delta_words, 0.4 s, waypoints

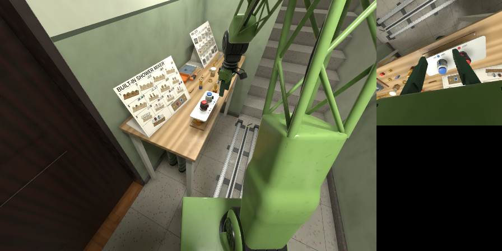R 191 454 632, 0 100 0, -58 0 -82, 58. Camera 641, 0 75 66, 100 0 0

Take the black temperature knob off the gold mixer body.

R left 97 near 10 ccw 8
